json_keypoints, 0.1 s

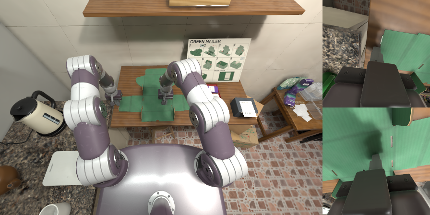R 495 -28 15, 0 -1 -100, 2 -100 1, 0. L 489 301 13, 0 0 -100, 3 -100 0, 0. Base. Head 0 60. Camera 7 2 791, 50 0 -87, 0 -100 0
{"right": {"points": [495.8, -27.0, 134.8, 495.3, -17.7, 14.8, 495.7, -37.7, 14.9]}, "left": {"points": [488.8, 300.2, 133.4, 488.9, 290.5, 13.3, 488.3, 310.5, 13.4]}, "base": [0.0, 0.0, 0.000], "head": [-0.001, 1.048]}

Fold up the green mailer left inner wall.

{"right": {"points": [495.4, -26.7, 127.0, 494.3, -16.8, 7.0, 494.7, -36.8, 7.0]}, "left": {"points": [490.0, 298.1, 143.6, 490.0, 288.0, 23.6, 489.4, 308.0, 23.6]}, "base": [0.1, 0.1, 0.000]}
